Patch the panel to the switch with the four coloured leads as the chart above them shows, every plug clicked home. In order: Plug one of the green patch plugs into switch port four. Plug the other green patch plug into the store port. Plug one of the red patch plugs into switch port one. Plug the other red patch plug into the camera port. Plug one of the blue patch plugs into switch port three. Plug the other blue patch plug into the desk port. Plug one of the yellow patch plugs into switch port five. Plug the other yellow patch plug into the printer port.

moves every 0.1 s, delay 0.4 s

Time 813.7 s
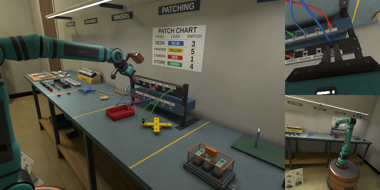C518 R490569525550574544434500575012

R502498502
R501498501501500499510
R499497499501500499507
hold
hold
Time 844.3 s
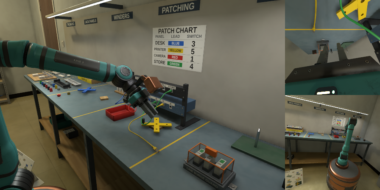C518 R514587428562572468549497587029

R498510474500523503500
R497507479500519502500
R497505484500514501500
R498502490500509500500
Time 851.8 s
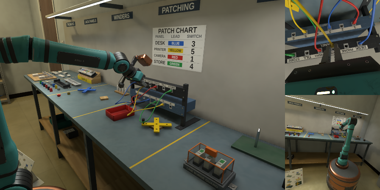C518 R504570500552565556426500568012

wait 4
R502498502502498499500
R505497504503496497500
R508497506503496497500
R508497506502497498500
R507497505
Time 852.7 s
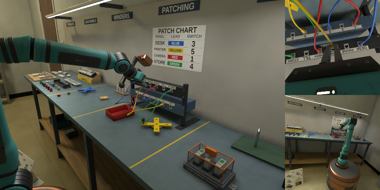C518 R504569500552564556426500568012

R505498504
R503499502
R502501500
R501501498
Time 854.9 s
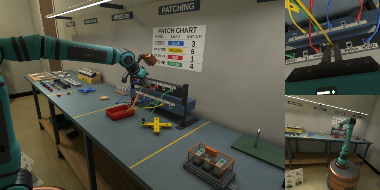C518 R508569504551573545434500575012

hold
R498498499
hold
R496500496502500498500
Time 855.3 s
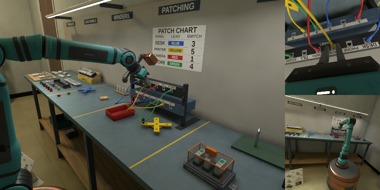C518 R509569505552573545434500575019

R494503494503500497500
R491505492504500495500
R490507492504500495500
R491507492505500495500
R492506492504500495500
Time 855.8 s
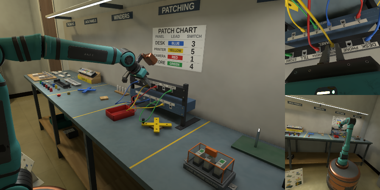C518 R508569504552572546434500575019

R494503494
hold
hold
R499499499501500500481
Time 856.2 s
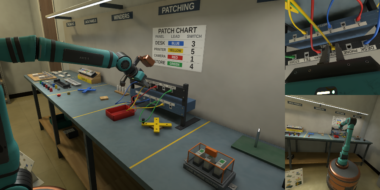C518 R506571502556566549434500575019

hold
hold
hold
hold
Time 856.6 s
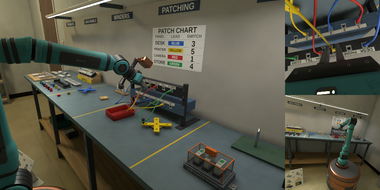C518 R505572501558564550434500575017

R502498502
R505499505
R507499506
R508499507
R508500507
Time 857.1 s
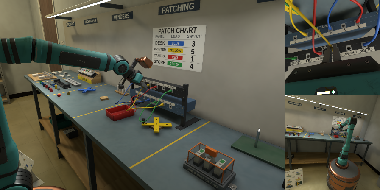C518 R505572501558564551434499575007

R508500507
R508501507
hold
hold
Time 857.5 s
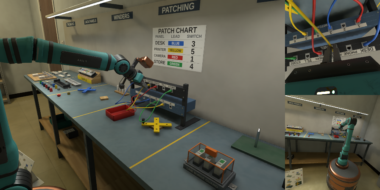C518 R506572502557565550434500575006

hold
R505501504
R502500501
R500500499
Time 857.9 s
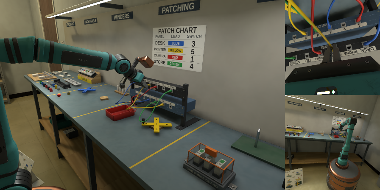C518 R506572502557565550434500575006

R498500498
R498500498
hold
hold
R498500498499500500522
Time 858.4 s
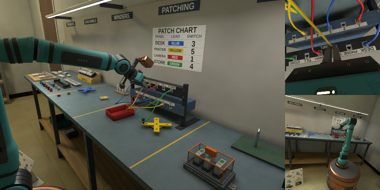C518 R506572502558564551434500575006

hold
hold
R498499498
hold
hold
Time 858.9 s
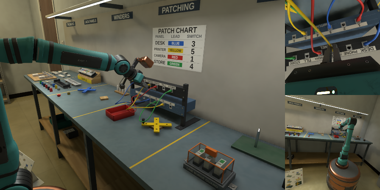C518 R506572502558564551434500575007

R498497498
R492491493
R484483486
R472473476
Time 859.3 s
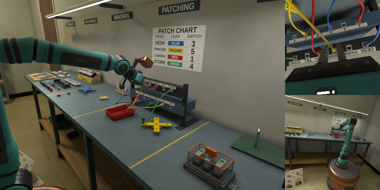C518 R506572502558564550434500575029

R462467469500499500521
R452470474500498500500
R444478486500496500500
R437491504500494500500
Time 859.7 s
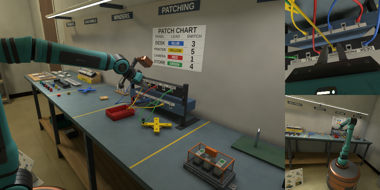C518 R503570500558564550434500575029

R433500518500492500500
R430505526500490500500
R429507529500489501500
R429508530500489501500
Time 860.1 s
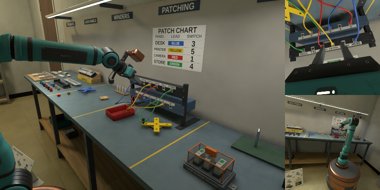C518 R489561493557564552432500574050

R429507531500489501500
R429508531500489501500
R429508531500489500500
R429508531500489500500
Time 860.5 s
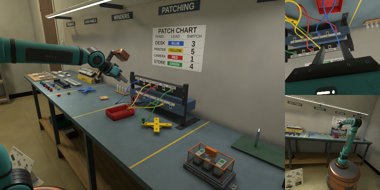C518 R467563501551564557425501567050

R428508531501489500500
R428508531501489501500
R428508531500489501500
R428508531500489501500
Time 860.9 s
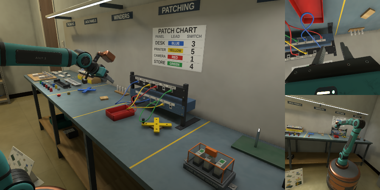C518 R445566511545565562418501558050

R428508531500489501500
R429508531500489501500
R429508531500489501500
R428508531500489501500
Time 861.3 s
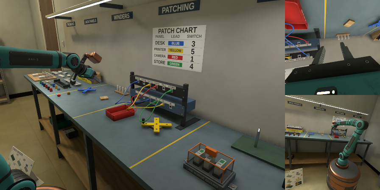C518 R423568521537564567412501548050

R428508531500489501500
R428508531501489501500
R428508531501489501500
R428508531500489501500
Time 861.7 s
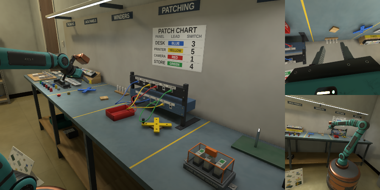C518 R401571530530565570408501538050

R427508531500489501500
R427508531500489501500
R427508531500489501500
R428508530500489500500
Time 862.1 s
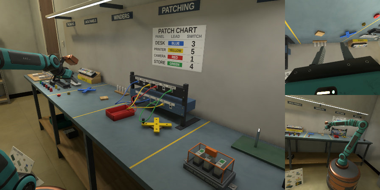C518 R378574540521565573404501528050

R428508530500488500500
R428508530500488500500
R428508531500489501500
R428509531500489501500
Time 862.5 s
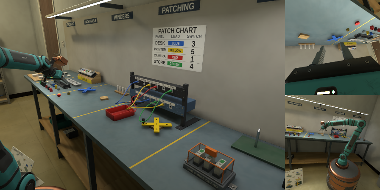C518 R356577550513565575401500517050

R428509531500489501500
R428513530500489501500
R429516529500489502500
R431524528499488502500
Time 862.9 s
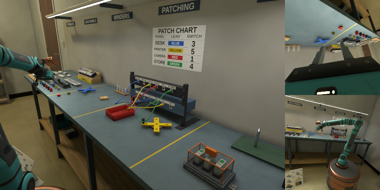C518 R334580559504565576400501505050

R434530527498488503500
R439539525498487503500
R443546523497488504500
R449553520497488504500
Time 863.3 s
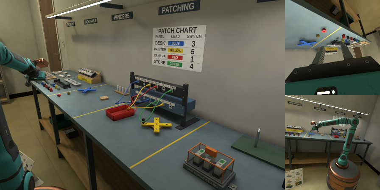C518 R311584569495566575400500493050

R455559517496488504500
R461564514495488505500
R466566512495489505500
R469565511495489505500
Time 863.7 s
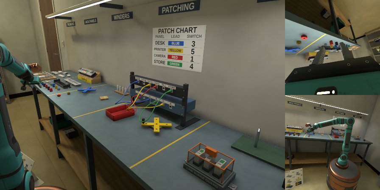C518 R292596577484567572402497480050

R471564510496490505500
R473562509496490505500
R474561508495491504500
R474560508495490504500
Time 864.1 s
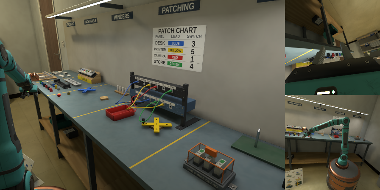C518 R279617581472570565405491469050

R472562509495490505500
R471565509495490505500
R470567509495490505500
R470567509495489505500
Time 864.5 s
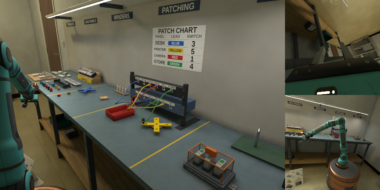C518 R271637585462572558410485460050

R470566509495489505500
R471566510495489505500
R471566509495489505500
R471567509495489505500
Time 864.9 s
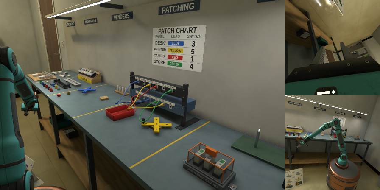C518 R261658588453573549416478451050

R471567509495489506500
R471567509495490505500
R471567509495490505500
R471567509495490505500
